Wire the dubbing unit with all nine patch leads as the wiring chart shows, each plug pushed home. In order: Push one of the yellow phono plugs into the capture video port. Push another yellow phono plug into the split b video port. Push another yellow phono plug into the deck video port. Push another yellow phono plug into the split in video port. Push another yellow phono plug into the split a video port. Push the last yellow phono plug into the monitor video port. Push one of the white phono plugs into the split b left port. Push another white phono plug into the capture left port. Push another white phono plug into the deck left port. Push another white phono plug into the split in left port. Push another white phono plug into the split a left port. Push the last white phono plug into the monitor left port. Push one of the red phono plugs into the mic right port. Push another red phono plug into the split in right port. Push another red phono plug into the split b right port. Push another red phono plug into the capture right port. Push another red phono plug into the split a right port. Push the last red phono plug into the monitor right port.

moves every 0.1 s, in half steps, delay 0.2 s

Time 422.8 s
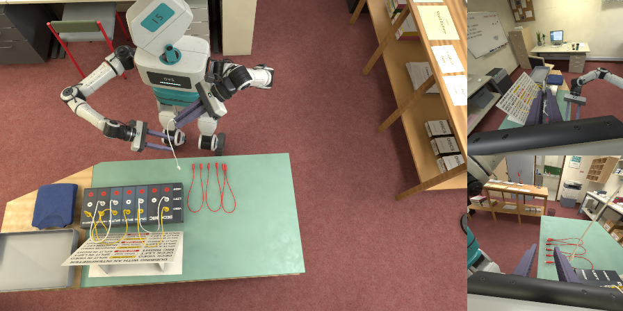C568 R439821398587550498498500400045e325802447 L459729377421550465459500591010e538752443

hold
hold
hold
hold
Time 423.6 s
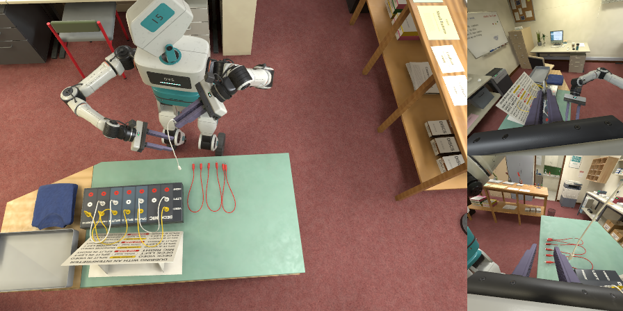C568 R439821396587550498498500400045e326803447 L459729377421550465459500591010e538752443

R493518428503500501500
R496522421
R499522426501500502500
R504520445
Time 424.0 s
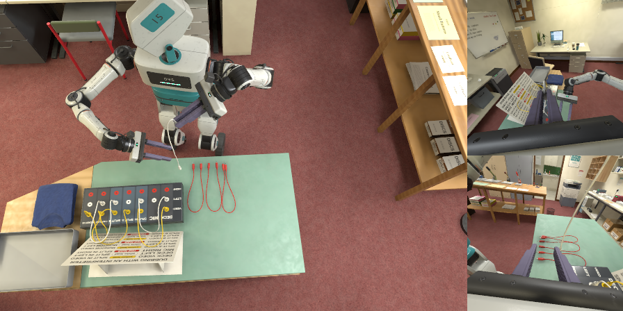C568 R438825383587550499499501400045e334805441 L459729377421550465459500591010e538752443

R508516466
R511512483
R508506494
R504502499
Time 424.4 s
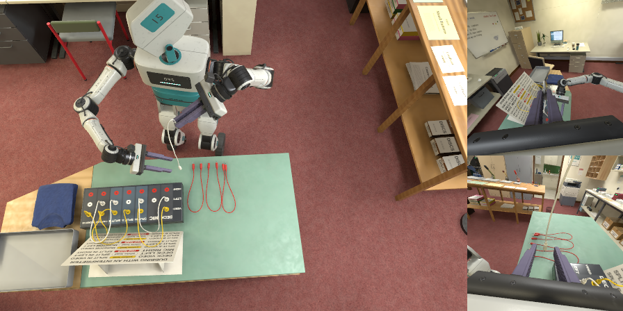C568 R440828374586550500499501400045e341806436 L459729377421550465459500591010e538752443

R503502501
hold
hold
hold
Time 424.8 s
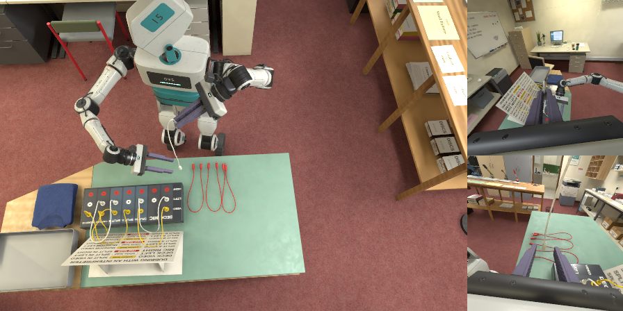C568 R440829374586551499499501400045e341807436 L459729377421550465459500591010e538752443

R508504502499500498496
R517508501499500498489
R529514500498500497500
R536516500498500494495
R532514501498500494500
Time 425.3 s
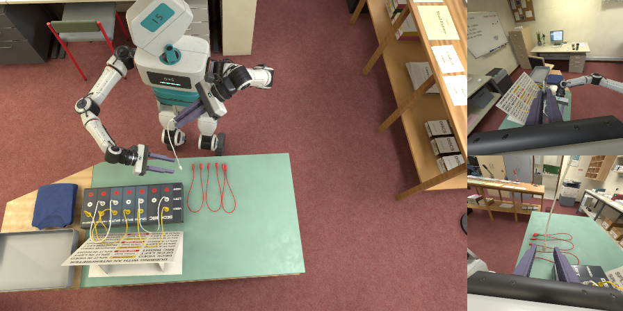C568 R444831374587549499499500400034e343808436 L459729377421550465459500591010e538752443

R522510500
R510506501
hold
R500500500
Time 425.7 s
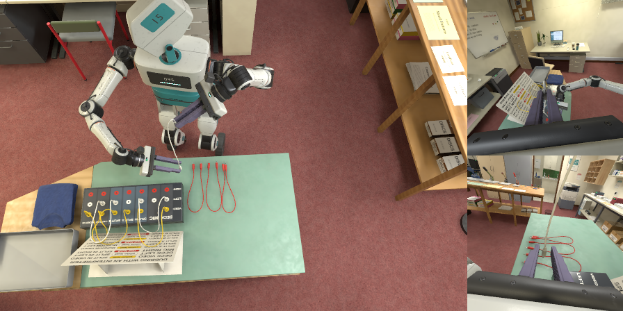C568 R449833374588547499499499400029e345811435 L459729377421550465459500591010e538752443

R500500500500500500470
hold
R500500500
hold
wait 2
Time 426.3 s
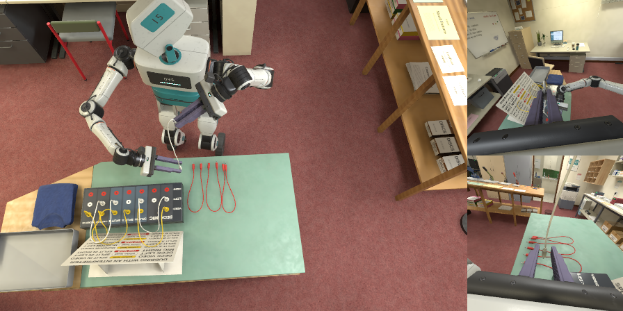C568 R449833374588547499499499400024e345811435 L459729377421550465459500591010e538752443

hold
hold
R486496493500504500500 L487508492500498500500
R468494485500508500500 L472518483500496500500
R443488473500512500500 L451532473500494500500
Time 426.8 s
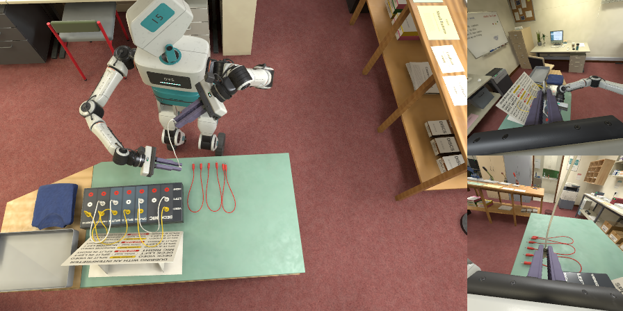C568 R448833374588547498498499400010e344811435 L458729376421550464459500591010e538752442

R425484466500514500500 L434542465498492501500e488500489
R414482461500516500500 L425550459498490501500
R409482457500518500500e462482523 L421552457500490500500
R406480456500520500500 L420554455500490500500
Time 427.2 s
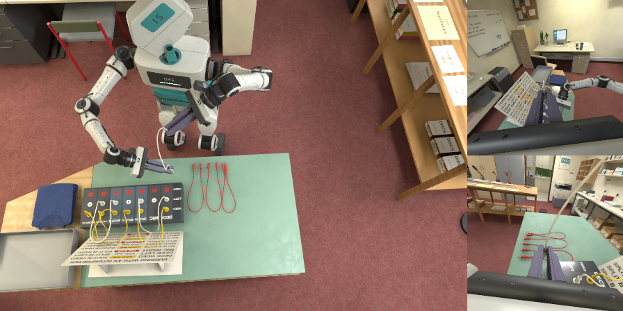C568 R435830368588547490489499401010e337809439 L447737370423550461454500589010e535752439

R406482456501520502500 L420554455500490500500
R407482458501518502500 L420554455498490501500
R407480458500518500500 L421554454498490501500
R409484457500520500500 L425558456498490501500
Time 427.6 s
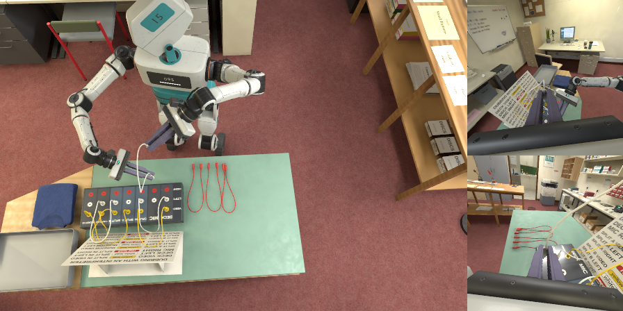C568 R414826358585548477474500403010e330806444 L428749360426551455448500585010e525752433

R409486457501522502500 L434562458500488500500
R412490458499524503500 L445572460500488500500
R413494459499524503500 L454584463498488501500
R413498459500524500500 L462590468498488501500e470502491
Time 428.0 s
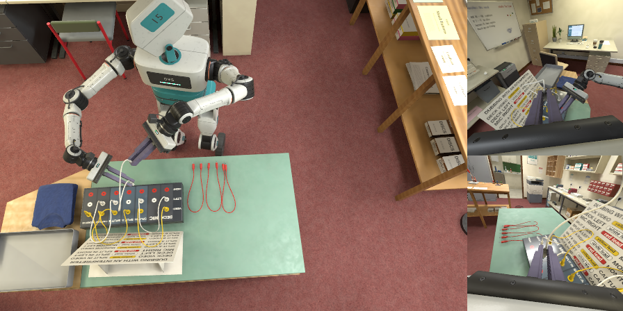C568 R394822349580548464459500409010e326803446 L412762350430551449441500581010e515753428

R413498459500526500500 L466594467500486500500
R414498461501526502500 L469594468500486500500
R414498461501526502500 L467596469500486500500
R415498458500528500500 L469594468500486500500
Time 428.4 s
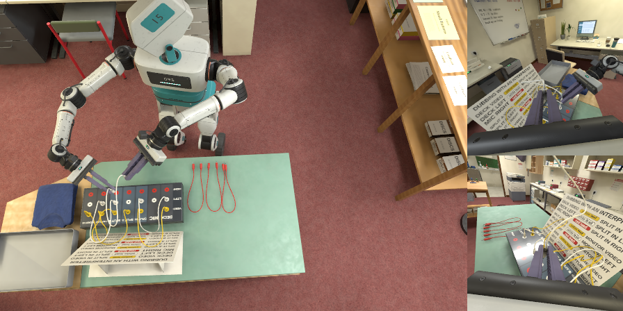C568 R372822339570549448441500420010e325802448 L403786342436550442433500574010e506754426

R413500459500528500500 L469594468500486500500
R412500462501526502500 L467594469500486500500e434524484
R416502464501524502500 L467594472499488498500e443546473
R432514478501522502500 L469596482500488500500e458556470
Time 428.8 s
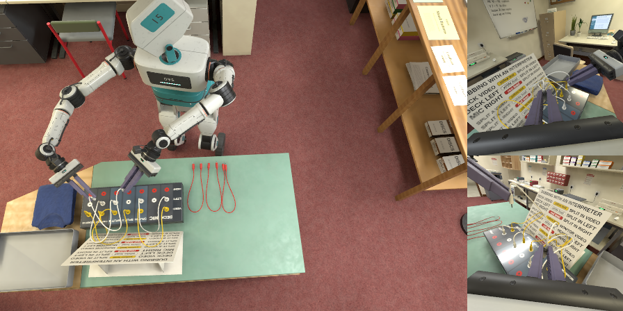C568 R355822332560549437427501431010e325800447 L396805336442550436426500567010e492757423

R452532496498518501500 L470594498498490501500e475566466
R478556517498510501500 L471588517498494501500e492566469
R499574532500504500500 L476584528
R507574529 L485574524
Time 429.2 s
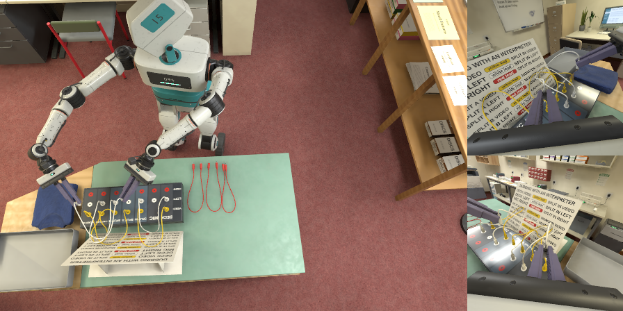C568 R341829329549550428418500443011e322804451 L388829335447550432421500561010e486770416

R508562519 L494562516
R506542508 L498542508
R501524502 L501524502
hold
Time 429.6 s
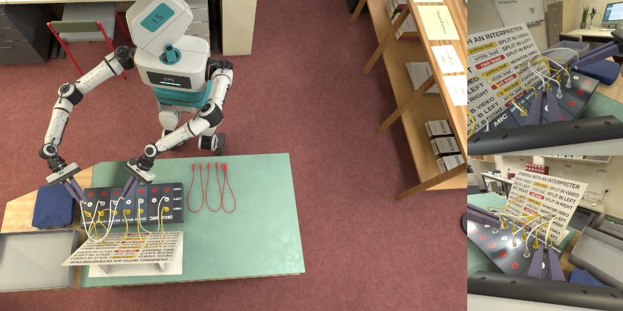C568 R342842334549549428417500444011e317811457 L386842339447550432421500561010e486780412

L500502500
R500500500
hold
hold
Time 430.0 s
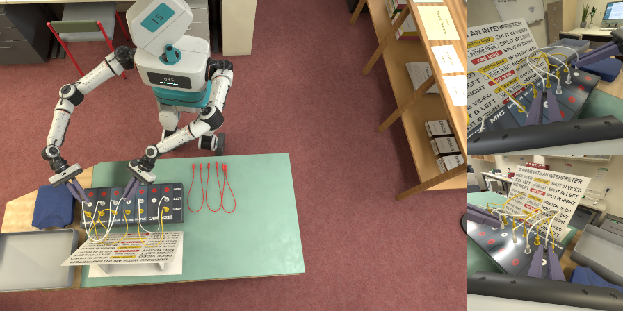C568 R342844334549550428417500444011e317811457 L386844339447550432421500561010e486781412

hold
R501504502 L500504500
R499508503 L500508500498500501500
R498512501e498498504 L500514500497500502500e502514496
R498516501 L500516500497500502500e502516496
R498516501 L500516500e502516496
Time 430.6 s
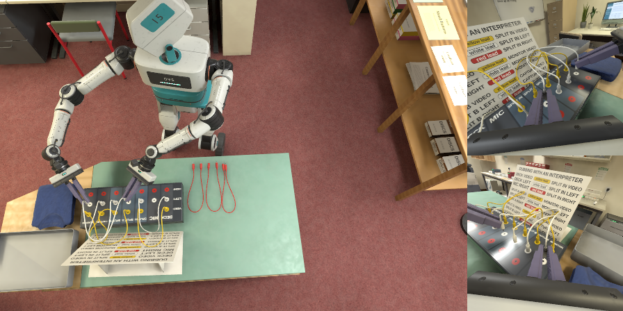C568 R342845334549550428417500444011e317811457 L386845339447549431421500561010e486783412

R500516500 L500518500e501514497
R502520499 L502520499e501514497
R501526502 L500524500e501518497
R500534500502500499500 L500532500e498520497
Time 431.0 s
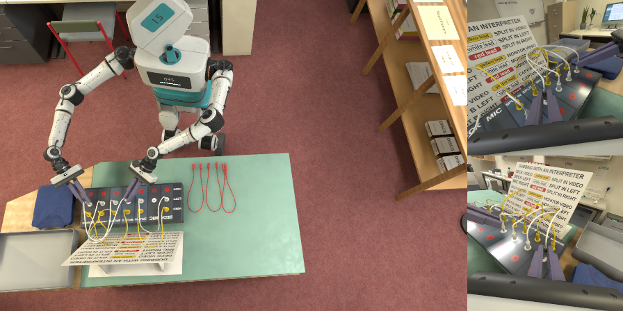C568 R342848334549549428417500444011e317813457 L386848339446548431421500561010e487787411

R500536500 L500536500e496518498
R500538500 L500538500
R502538499 L500538500
R502524499 L500524500
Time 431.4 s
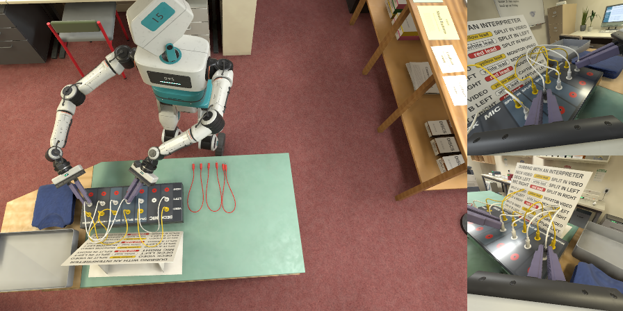C568 R342850334549547427417500444011e318815457 L386851339446546429421501561010e487790410

R500518500 L500518500
R500508500 L500508500
R500502500 L500502500
R500500500 L500500500
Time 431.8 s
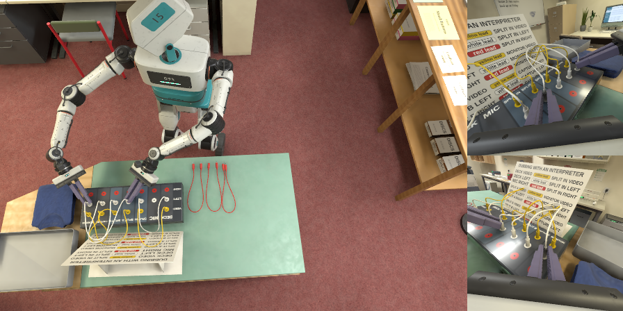C568 R342851334549548427417500444011e318814457 L386851339446547430421500561010e487789410

hold
hold
R501500502500500500515 L500500500500500500515
hold
hold
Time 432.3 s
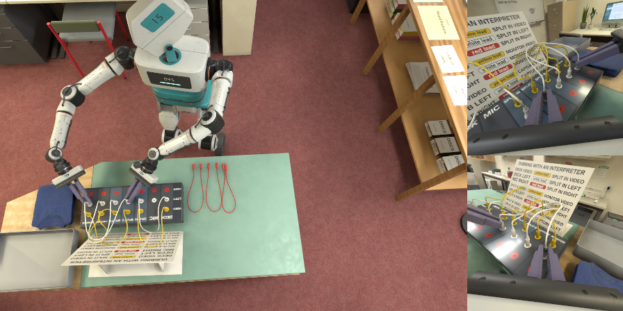C568 R342851334549549428417500444011e317814457 L386851339446548431421500561010e487788411

hold
hold
hold
R497496502 L503496505
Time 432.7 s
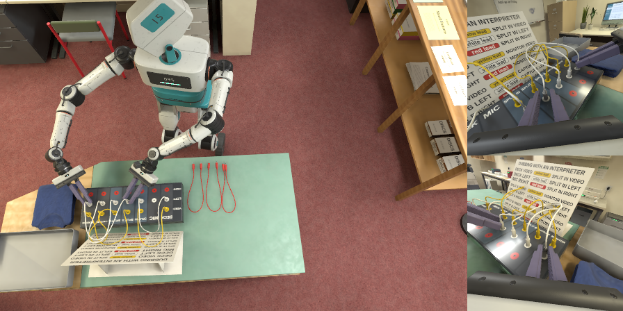C568 R342851334549549428417500444026e317814457 L386851339446548431421500561025e487788411

R492492510 L509490513
R486480522 L517480522502498499500
R479466530 L526468528505496497500
R478450532 L525456531510494493500e509430518
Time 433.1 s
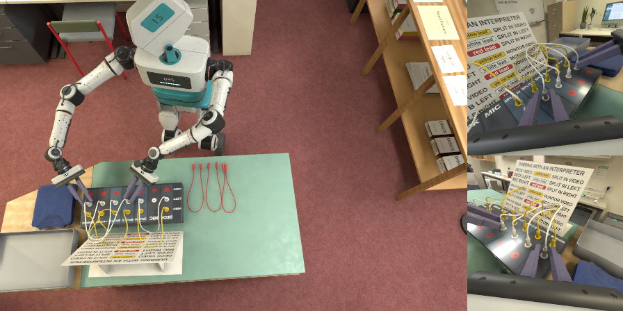C568 R341848337549549428417500444026e315813460 L389849341447549431421500561025e489786411

R481434529 L524444525517488489500
R484422523 L519438518522484483503
R488418518 L517436515527480482500
R492432513 L520442516528480484500
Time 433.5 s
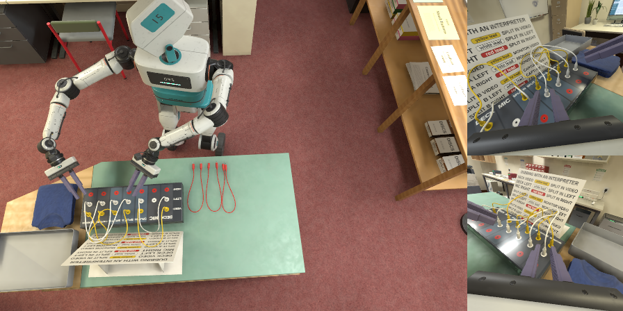C568 R336834343549549428417500444026e311807466 L394837347457560433416500554025e489769416

R497454507 L528454520529482486500
R499474503 L541476526532482486500
R498488501 L556500530532482486500
L569512531530480487500
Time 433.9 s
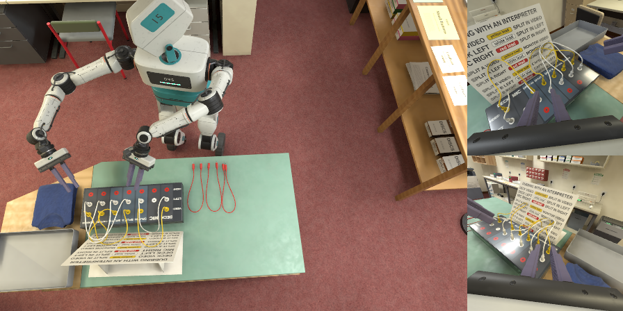C568 R335823345549549428417500444026e310802467 L401827351474578443409500541028e486762420

L573518531529480490500
L573520533531480492500
L574522535532480491500
L574520535532480491500
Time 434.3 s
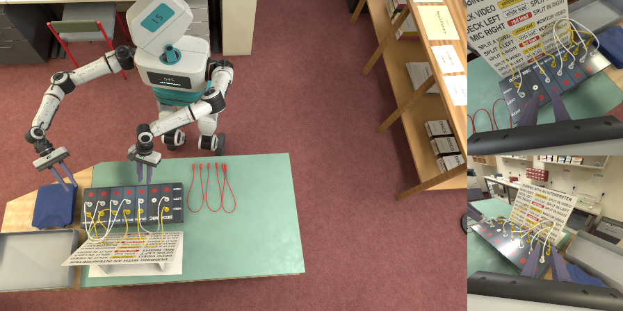C568 R335823345549549428417500444026e310802467 L416830359488591460404499527028e491762420

L573522533532480493500
L571522535530480495500
L570522537533480495500
L569522538534482497500
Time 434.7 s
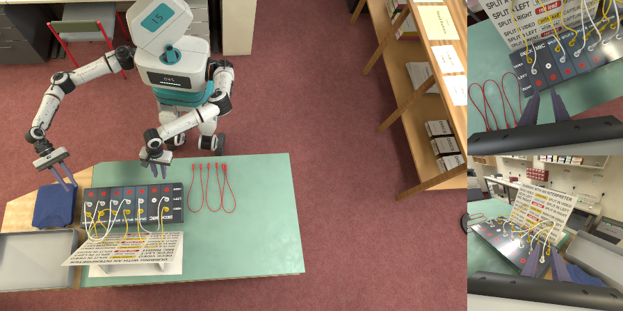C568 R335823345549549428417500444026e310802467 L430834365496598479401499514028e498764418

L568524537532482498500e536514496
L566524538532480498500
L564522539532480501500
L566522538533482502500
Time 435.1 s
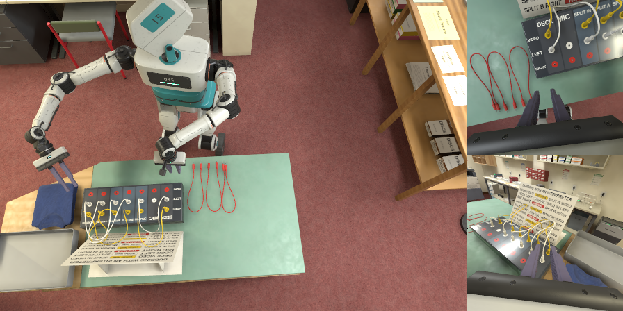C568 R335823345549549428417500444026e310802467 L446839374500600503400500499028e507768417

R502500499 L564522539533482502500
L560522537531482503500
L558522536529482505500
L546524530528482506500
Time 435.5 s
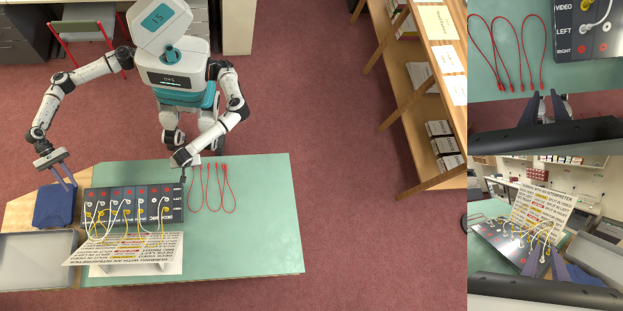C568 R335823345549549428417500444026e310802467 L460844382495596527401500484028e518774417

L532526522525486505500
L518524512519490504500
L506520506511492502500
L499514503
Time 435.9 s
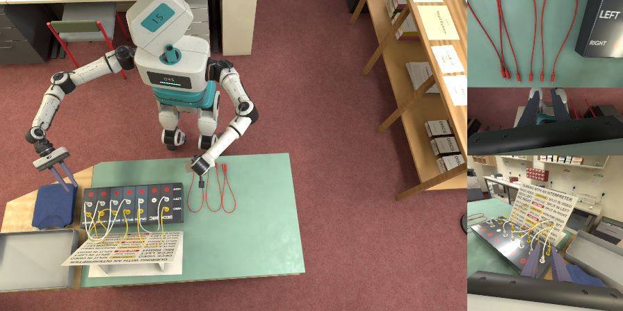C568 R335823345549549428417500444026e310802467 L469849388487588545404500472028e524780417

hold
L499500498500500500500
hold
L500500500
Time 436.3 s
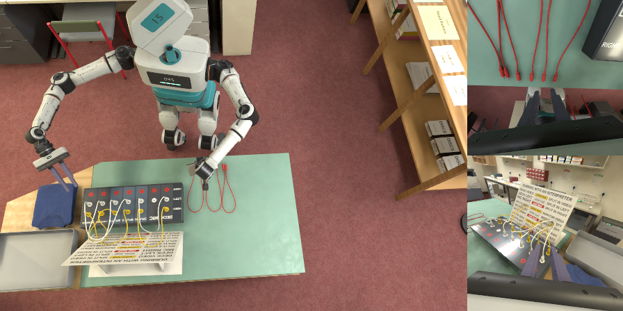C568 R335823345549549428417500444026e310802467 L469852389485587547405500470028e524782416

hold
hold
L500504500500506500500
L500512500500512500500
L498526501500518500500
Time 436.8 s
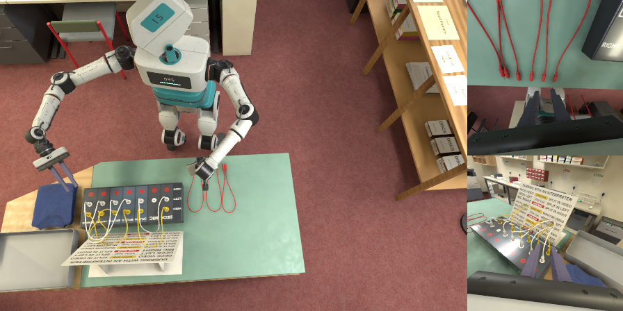C568 R335823345549549428417500444026e310802467 L469852389486587548404500471028e523782416

L498538501500524500500
L499548498500526500500
L499554498500524500500
L500550500500516500500
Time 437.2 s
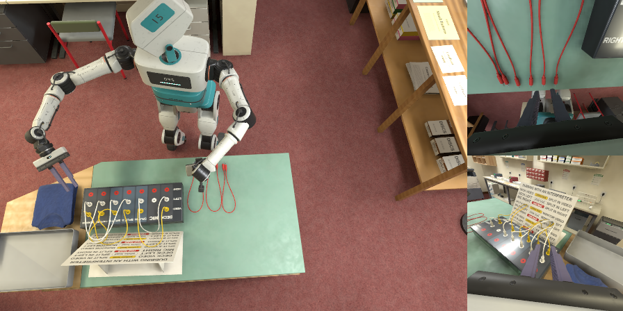C568 R335823345549549428417500444026e310802467 L469860389494587550401500488028e518786413

L500540500e487510494
L502526499e493502497
L500512500e499504498
Le502504499
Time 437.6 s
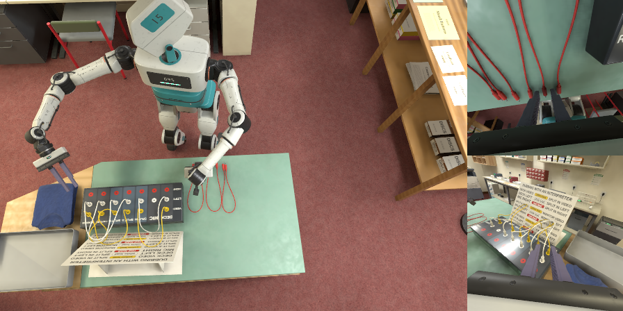C568 R335823345549549428417500444026e310802467 L469868389498586550400500495028e515790412

hold
L500500500500502500500
L500500500500502500471
hold
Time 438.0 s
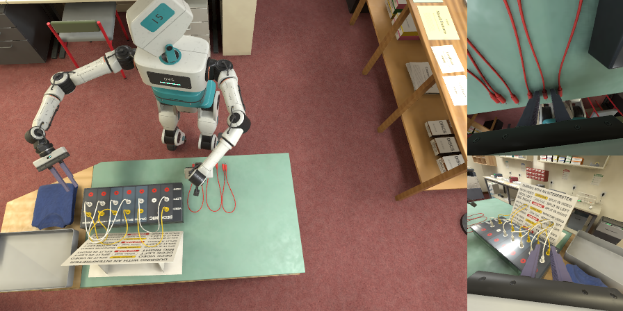C568 R335823345549549428417500444026e310802467 L469869389498586550400500495028e515790412

hold
hold
hold
hold
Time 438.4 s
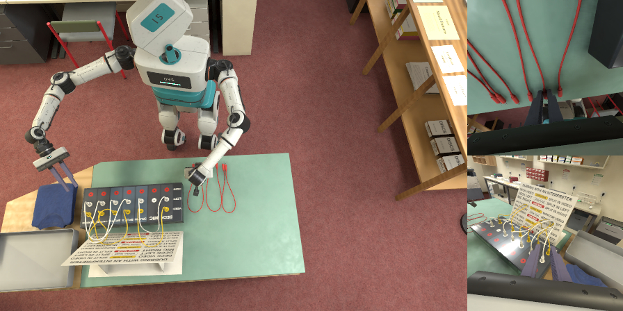C568 R335823345549549428417500444026e310802467 L469869389498586550400500496011e515790412

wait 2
L500490500
L500478500
L500464500497500499500
L500454500497502499500
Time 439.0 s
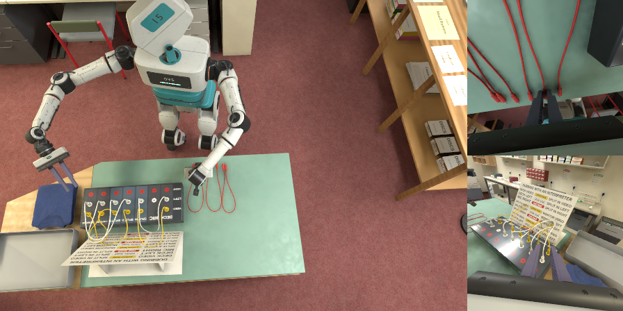C568 R335823345549549428417500444026e310802467 L469867389498587550400500496011e515789412

L501442497493506500500
L501436497490508499500
L501432497487510499500
L502430496486512500500
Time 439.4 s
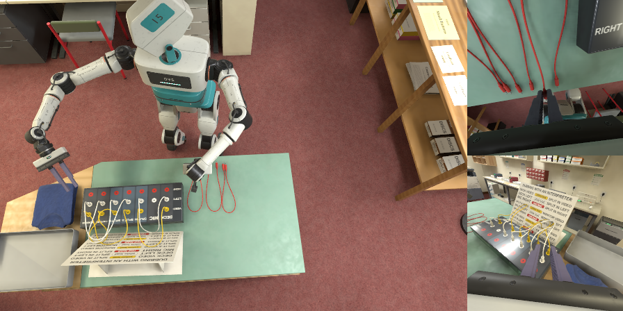C568 R335823345549549428417500444026e310802467 L469855388500589545400500500011e517781414

L502426496486512500500
L502420496484514501500
L501416494481516503500
L500410493478516503500e510448529
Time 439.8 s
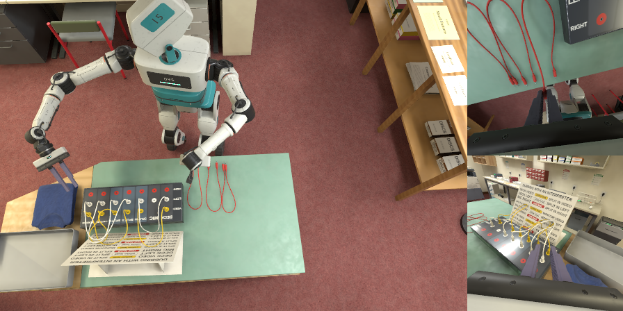C568 R335823345549549428417500444026e310802467 L470836387503595531401500511011e520772418

L500408493476518504500e509446532
L498408494474522505500
L499406491473522506500
L499404491472522509500
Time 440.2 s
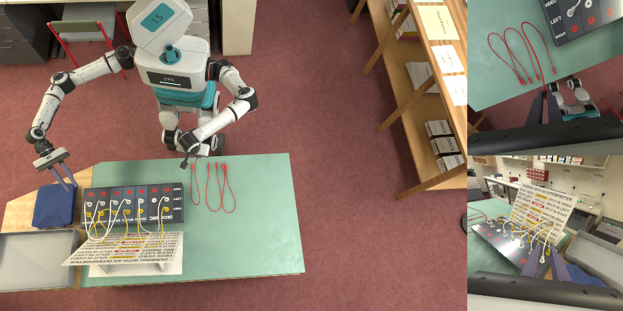C568 R335823345549549428417500444026e310802467 L469818386503599514403500524011e523761425

L497404492472522509500
L496404493473522510500
L492406491473522513500
L486408490473524513500e511476531
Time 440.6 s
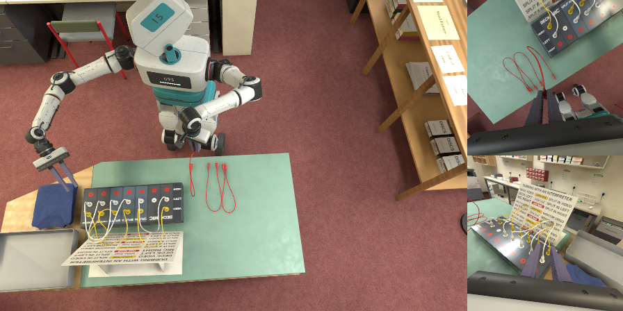C568 R335823345549549428417500444026e310802467 L469796384497600493409500540011e527754432

L476412489474524515500
R501500502500500500503 L466416489475522517500
R511500509500494500500 L460420486475522517500
R525498519500488500507 L456422488476522518500
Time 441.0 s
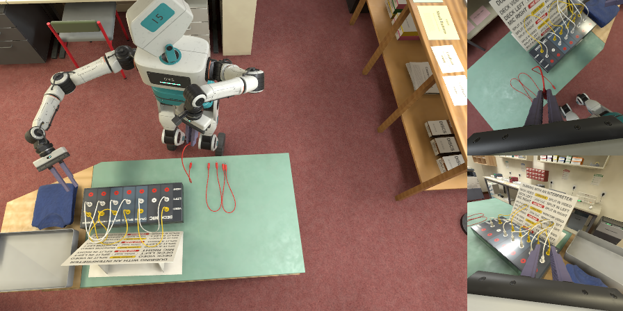C568 R335823345549549428417500444026e310802467 L464776382482595475417500556011e528749438

R545496535500480500500 L450422490477522520500
R562496550500472500505 L447420489477522520500
R570498559500468500500 L440422489478522522500
R574496561500466500504 L432424488479522523500
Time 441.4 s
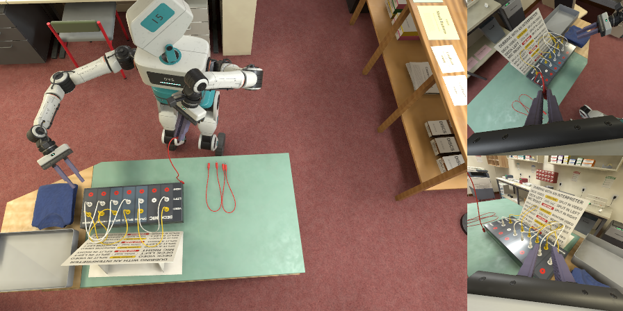C568 R347822354561549438429500430038e309803469 L451756379461584462430500571011e525747438

R574496561500466500500 L426426486479522523500e474490498
R576496560500464500500 L422430487479522523500e471492495
R575496563502464499500 L426438489484520523500
R575496563502464499500e503496493 L436452490487516520500
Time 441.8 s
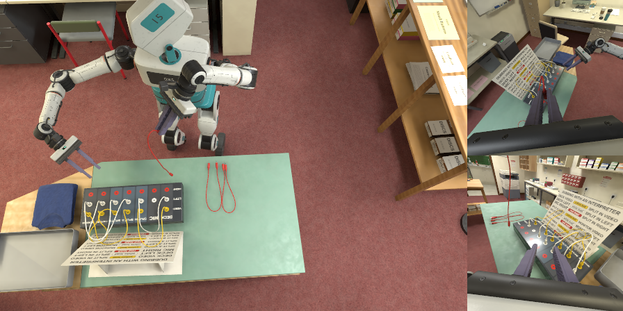C568 R363821368575549456449500414042e308804471 L435740377441570459443500582011e518745437

R575498563500464500500 L446464490488514518500
R574498564500466500503 L455474494491512516500
R571502563500466500500 L458480494493512514500
R570500562500466500500 L458480494493510514500
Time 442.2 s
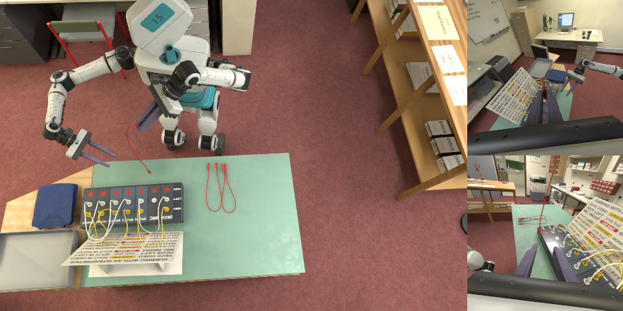C568 R378821380583549474470500404042e308804470 L424733375430560461451500587011e513745435

R563500555500468500500 L461480495494510513500
R550500546500474500500 L466482496495510511500
R534500533502482499500 L479490497496506508500
R520500520502490499500
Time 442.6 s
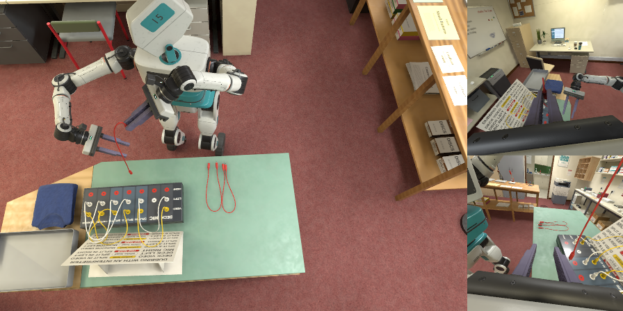C568 R392821392587550494493499400045e311805466 L416729374422552465459500591011e509747432

R510500508500496500500
R504500502
hold
R500500500
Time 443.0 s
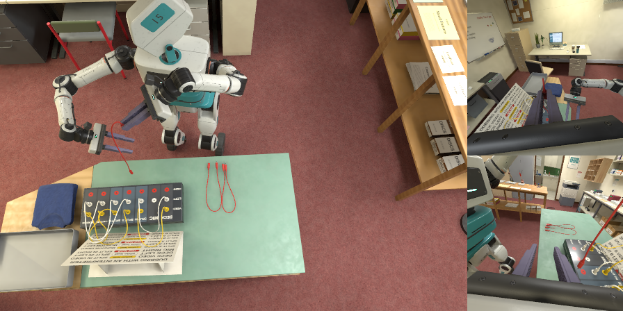C568 R395821395587550498498500400045e311805465 L415728374421550465459500591011e509748432

hold
hold
hold
hold
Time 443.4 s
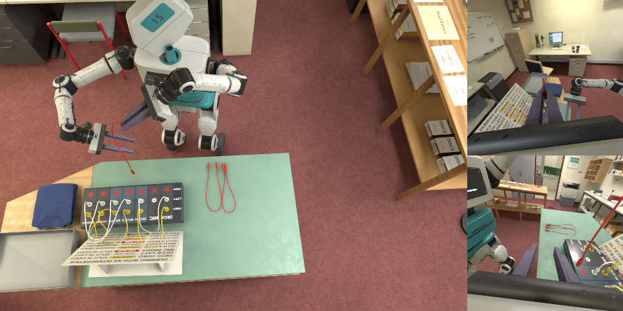C568 R395821395587550498498500400045e311805465 L415728374421550465459500591011e509748432

hold
hold
hold
hold
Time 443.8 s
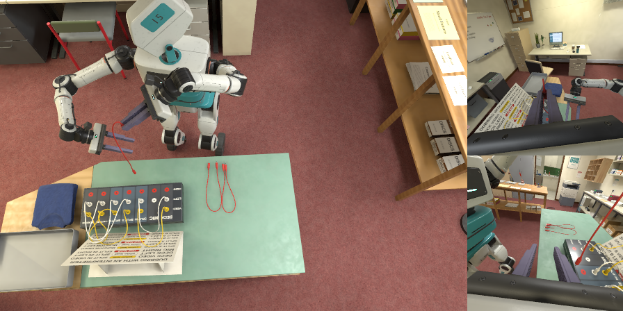C568 R395821395587550498498500400045e311805465 L415728374421550465459500591011e509748432

hold
hold
hold
hold
